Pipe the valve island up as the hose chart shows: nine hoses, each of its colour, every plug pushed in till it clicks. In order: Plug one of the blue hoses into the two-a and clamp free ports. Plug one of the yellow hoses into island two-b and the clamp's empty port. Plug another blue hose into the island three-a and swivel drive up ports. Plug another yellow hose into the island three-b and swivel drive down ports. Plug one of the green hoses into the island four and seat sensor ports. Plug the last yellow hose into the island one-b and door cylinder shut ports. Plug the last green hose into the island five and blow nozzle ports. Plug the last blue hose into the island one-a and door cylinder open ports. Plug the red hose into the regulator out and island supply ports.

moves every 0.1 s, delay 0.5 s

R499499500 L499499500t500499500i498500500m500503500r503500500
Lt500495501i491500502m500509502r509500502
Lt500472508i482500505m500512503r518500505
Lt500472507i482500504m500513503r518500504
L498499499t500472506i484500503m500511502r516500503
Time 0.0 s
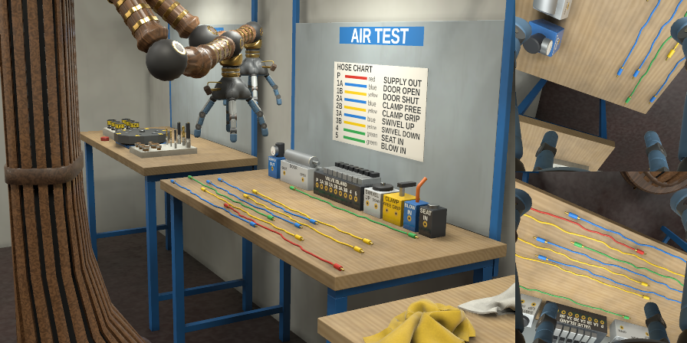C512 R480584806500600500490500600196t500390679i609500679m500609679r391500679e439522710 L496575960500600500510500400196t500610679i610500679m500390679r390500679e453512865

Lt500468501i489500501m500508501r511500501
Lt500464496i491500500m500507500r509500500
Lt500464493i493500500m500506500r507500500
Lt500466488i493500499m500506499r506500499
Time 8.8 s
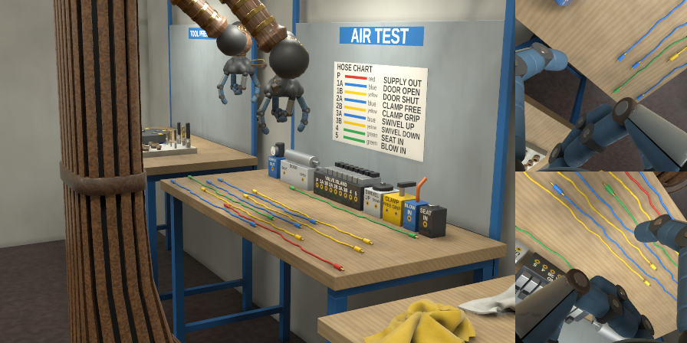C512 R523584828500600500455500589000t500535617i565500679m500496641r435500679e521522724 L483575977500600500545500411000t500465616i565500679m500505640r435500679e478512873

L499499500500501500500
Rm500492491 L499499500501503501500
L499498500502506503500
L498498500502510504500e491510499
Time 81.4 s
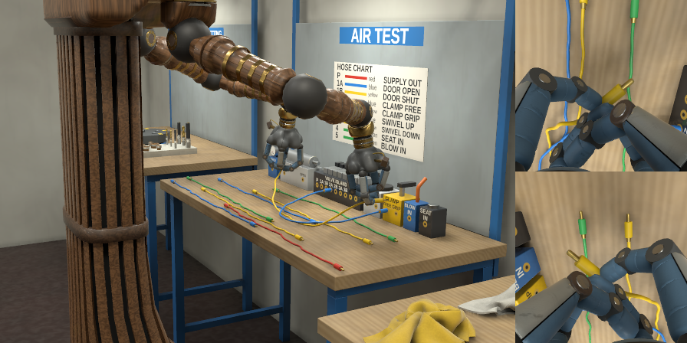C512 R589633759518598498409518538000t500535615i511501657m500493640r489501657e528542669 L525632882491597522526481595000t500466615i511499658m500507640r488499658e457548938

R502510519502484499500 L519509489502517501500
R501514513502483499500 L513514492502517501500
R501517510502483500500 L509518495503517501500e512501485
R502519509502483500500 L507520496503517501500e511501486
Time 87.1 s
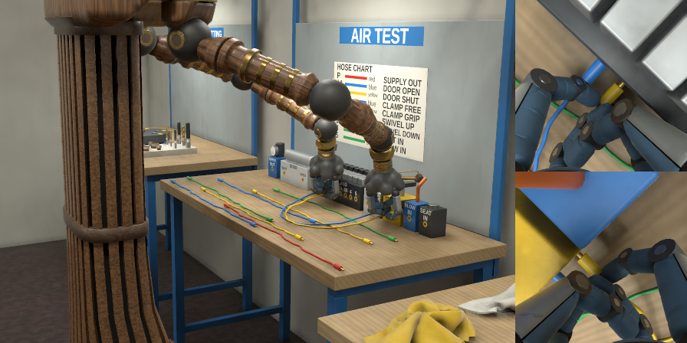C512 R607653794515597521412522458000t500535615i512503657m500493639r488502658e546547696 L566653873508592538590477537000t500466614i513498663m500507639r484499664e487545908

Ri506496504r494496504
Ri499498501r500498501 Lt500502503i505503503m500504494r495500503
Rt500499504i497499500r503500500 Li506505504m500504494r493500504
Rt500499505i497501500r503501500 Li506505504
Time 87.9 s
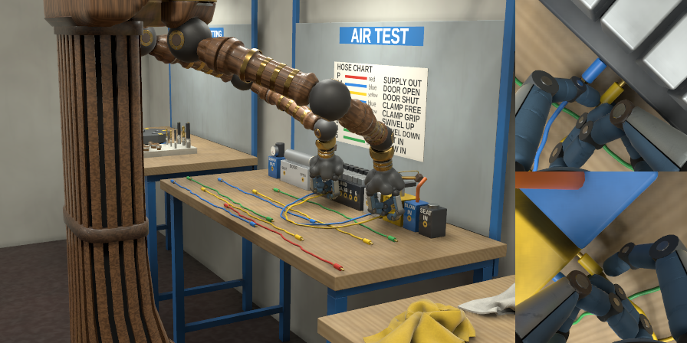C512 R607653794515597521412522458000t500534615i517500661m500493640r484500661e546547696 L566653873508592538590477537000t500466615i513498665m500507640r483499667e487545908

Rt500498503i497500500m500496494r503500500 Lt500500507i504498503r500500502
Rt500498502i497500500 Li503496502
Ri497500500r503499500 Li503495502r499500501
R499499500500500499500t500500506i493500500m500492489r507499500 L498500501500500499500t500501505i504495504m500508489r497500503
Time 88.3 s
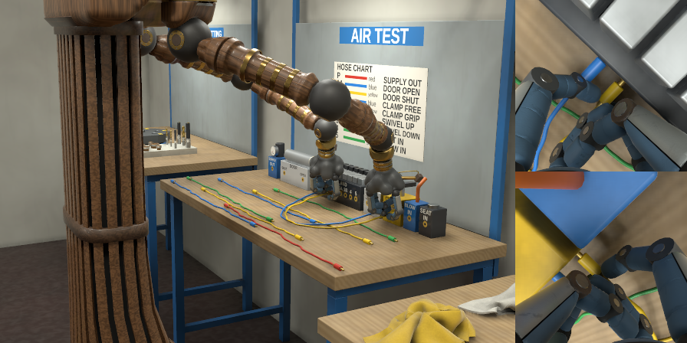C512 R607653794515597521412522458000t500535615i514500661m500493640r486500662e546547696 L566653873508592538590477537000t500466615i515501666m500507639r479499670e487545908

R498498500501500498500t500500507 L497499500501500498500i503495504
R497497500502500497500i493499500r507498500 L496498499501501497500i503497504
R497497500503501496500i493499500r508498500 L497497498502501496500i504501505
R497497499503501495500r507498500 L497496498502501495500t500500506i505506504m500508489
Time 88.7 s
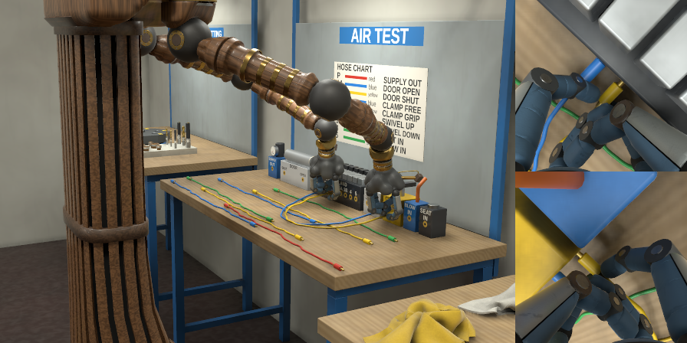C512 R607653794515597521412522458000t500534614i513500663m500493639r487500663e546547696 L566652873508592538590477537000t500465615i515500667m500506640r479499672e487545908

R496496499503501494500i494499500r505499500 L497496497502502495500t500500507i503505504r500500502
R496496499503501494500 L497496497502502495500i499504502r501500502
R496496499503500494500 L497495497503502495500i495503501
R496495499503500495500t500499505i511501507r490501507 L497495498503501496500i497500502r502501502
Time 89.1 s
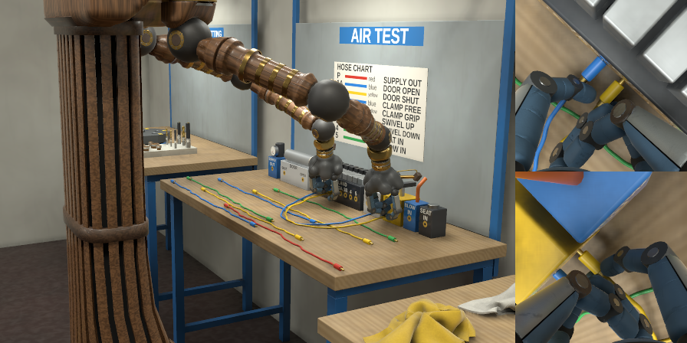C512 R606652794518596523413526459000t500535615i512500667m500493639r488500667e544547694 L566652873511591539589473536000t500465615i517495670m500507639r476499674e487545909

R497495499502501496500i516503508r485503508 L497497499502501497500t500501505i500499502
R497497500t500500507i516503508r484504508 L497498499501501498500i502498503m500508489
Ri508501505m500492489r492501504 Li503499503r501500501
Ri500499502r501499501 L499499501i502500502
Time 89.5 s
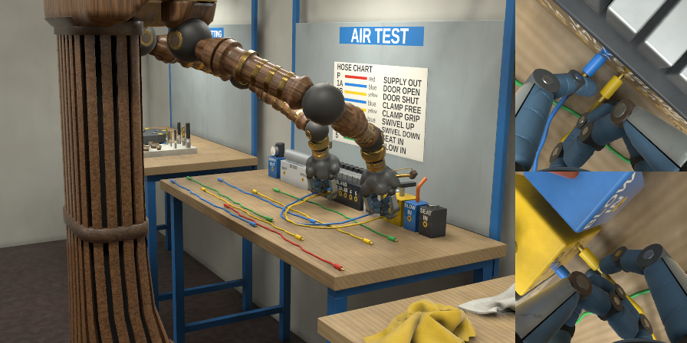C512 R606650793526593526415535461000t500535615i511499670m500493640r488499671e541549689 L565650872519589542588465533000t500465615i519501674m500507639r476499676e486544911

Ri496498500r504498500 Lt500500506
Rr504499499 Lt500500507m500508489
Rt500499505m500492488r503499499
Rm500492488 Li492500499r507500500
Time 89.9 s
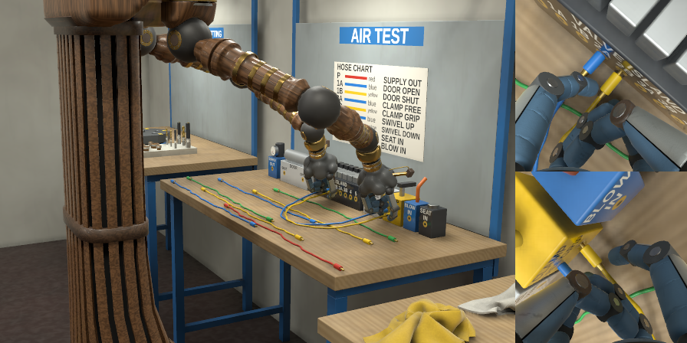C512 R605649793531591528416540463000t500535615i526502679m500492639r474502679e538550685 L565649871523587544587461531000t500465615i519500677m500507639r477500678e486544911

hold
Lt500501505i491500498r509500499
Rt500500507 Li489500496r511500496
Li488500495r512500495
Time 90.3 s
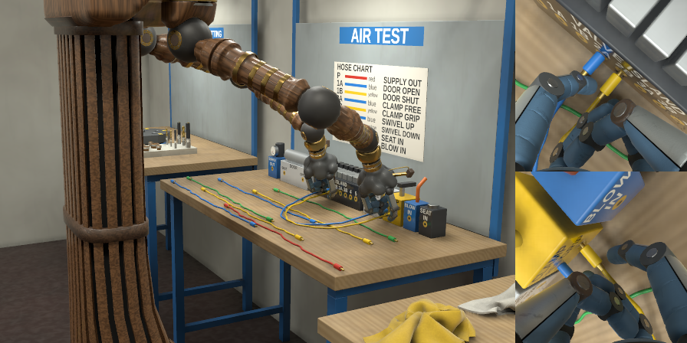C512 R605649793531591528416540463000t500535615i523500679m500493640r476500679e538551685 L565649871523587544587461531000t500465615i520500679m500507639r477500679e486544911

Li488500494r513500494
Lt500500507r514500493
hold
Rt500499505
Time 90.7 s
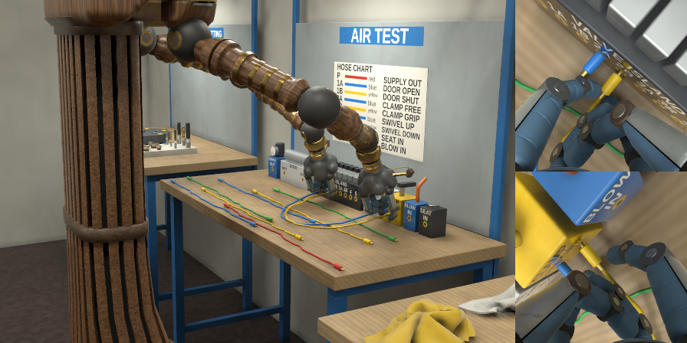C512 R605649793531591528416540463000t500534615i523500679m500492639r478500679e538551685 L565649871523587544587461531000t500465615i513500678m500507640r485500679e486544911

Lr512500493
hold
hold
Rt500500507
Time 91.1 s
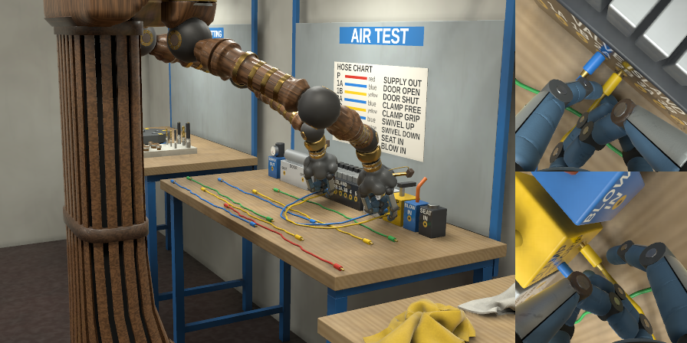C512 R605649793531591528416540463000t500535615i523500679m500493639r478500679e538551685 L565649871523587544587461531000t500465615i511500678m500508639r488500678e486544911

hold
Ri493500500r507500500
Ri492500499r508500499
Ri491500498r509500498
Rt500499506i489500496r511500496
Rt500499505i489500496r511500496
Ri488500495r511500495
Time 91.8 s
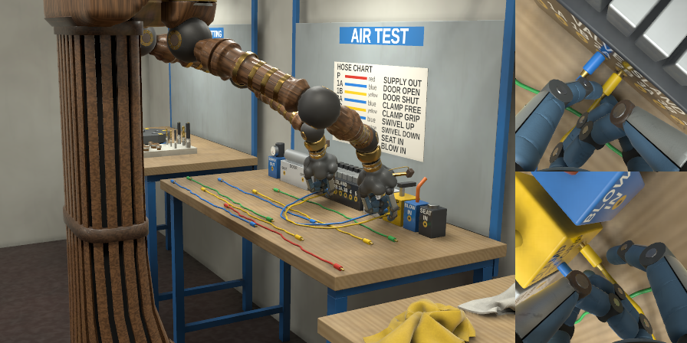C512 R605649793531591528416540463000t500535615i523500679m500492639r478500679e538551685 L565649871523587544587461531000t500465615i511500678m500507640r488500678e486544911

Ri487500494r513500494
Rt500500506i488500493
Rt500500507
Rr512500493
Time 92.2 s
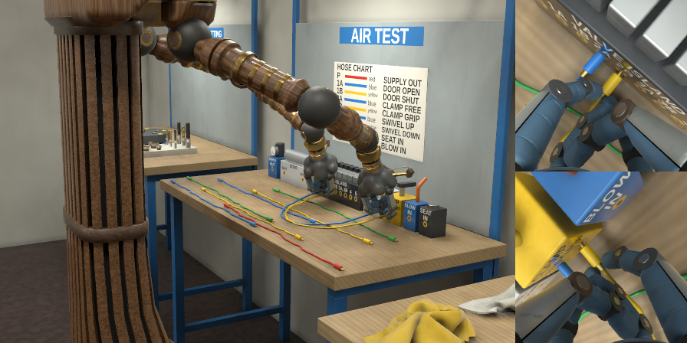C512 R605649793531591528416540463000t500535615i513500678m500493639r487500677e538551685 L565649871523587544587461531000t500465615i511500678m500507639r488500678e486544911

hold
hold
R500498501 L500499502
R502498502 L502498503
R504498503 L504497504
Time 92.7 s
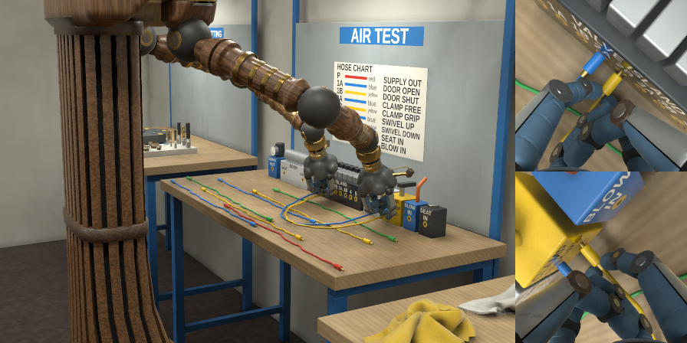C512 R605649793531591528416540463000t500535615i512500678m500492639r489500678e538551685 L565649871523587544587461531000t500465615i511500678m500507639r488500678e486544911

R506497504 L505497505
R507497504 L507497506
R508497505 L508498506
R509497506 L509498507
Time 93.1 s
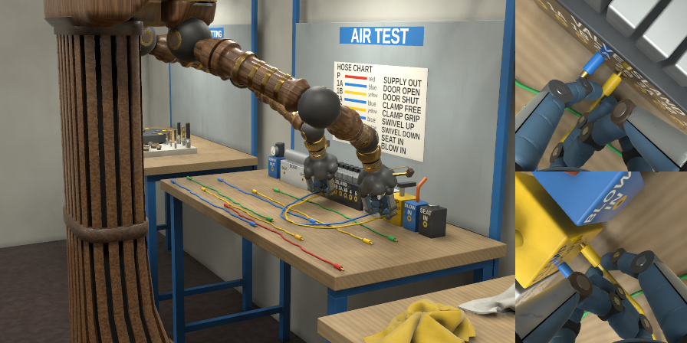C512 R605649793531591528416540463000t500535615i512501678m500493639r489501678e538550686 L565649871523587544587461531000t500465615i511499678m500507639r488499678e486544911

R511497506 L510497507
R512496507i488491493r511491494 L511497508
R512496507t500499506r511490494 L512497509
R511497507t500499505i488489494 L512498509
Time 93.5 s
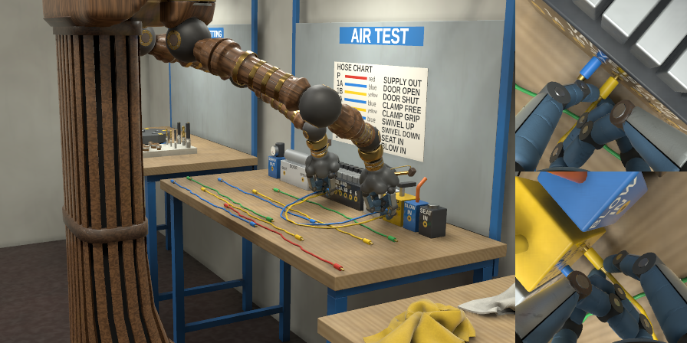C512 R607648794530591528416539463000t500535615i512506678m500493639r489506678e539550687 L567648872523587544587462531000t500465615i511494678m500507640r488494678e486543911

R510498506501500498500 L510498507
Lt500501505
R508498505
hold
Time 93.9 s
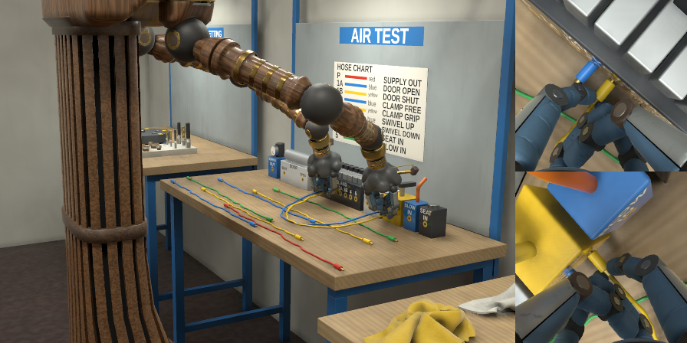C512 R609647795530591528416539462000t500535615i512510678m500493639r489510677e541549689 L569648873522587544587462531000t500465615i511490677m500508639r488490678e487543910

hold
R504499503t500500506m500496494 L504499505t500501504m500504494
R500500501i492491497r507491497 L500500503t500501505i493508497r507508497
R495501499t500499503m500496494 L495501500t500500506
R491502497r507494497 L491502498e500499501
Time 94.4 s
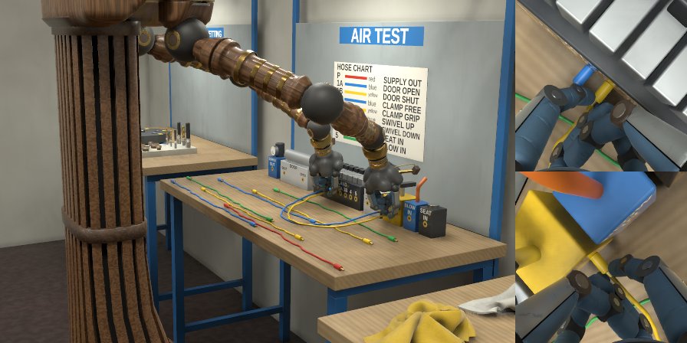C512 R610647795530591528416539462000t500534615i513514677m500492639r490513677e542549690 L570648873522587543587463531000t500466615i511487677m500508639r488487677e487543910

R489502496i492496496m500496494 L489502496i493504496r508504496
R490501496i491500496r508500496 L490501496t500501503i493500496m500504494r509500495
R492500497 L492501497
hold
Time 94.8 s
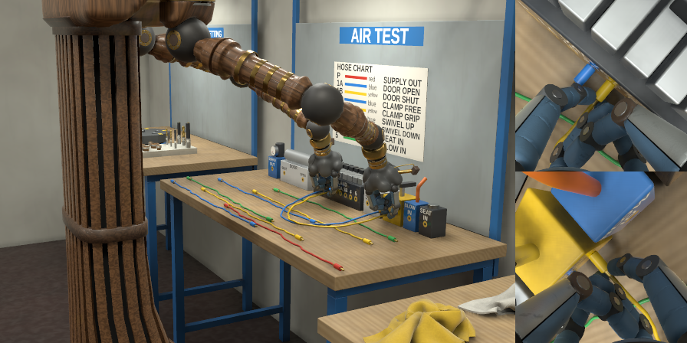C512 R609648795530591528416539462000t500535615i513511678m500493640r490511677e541549690 L569648873522587543587462531000t500466615i511489677m500508639r488489678e487543910

hold
L496499499
Lt500500505i503500500r497500500
Ri492500496r508501496 Lt500500506
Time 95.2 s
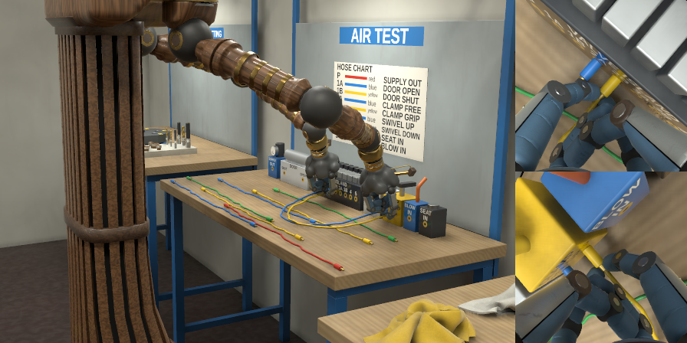C512 R607649794531591528417541463000t500534614i513504679m500492639r489503678e539550686 L566649872523587544587461531000t500466615i511497678m500507639r488496678e486543911

Rt500499503i492498496r508498496 Li503500500r497500500
Ri492496496r507497496 Li503501500r497501500
Rt500499504i492497496r507497496 Lt500502503i503503500m500504494r497502500
Ri492497496 Li503503500r497503500
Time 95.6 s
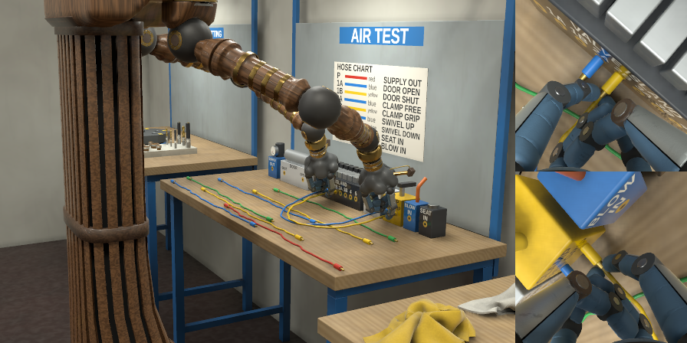C512 R606648794532590529417541463000t500534614i512504679m500493640r489503678e538550685 L566649872523587544587461531000t500466614i511496678m500507639r488496678e486543911

Rt500500505i492497496r508498496 Li503502500r497502500
Li503501500r497501500
Lt500500504i503501500r497501500
Lt500500505i503501500m500504494r497501500
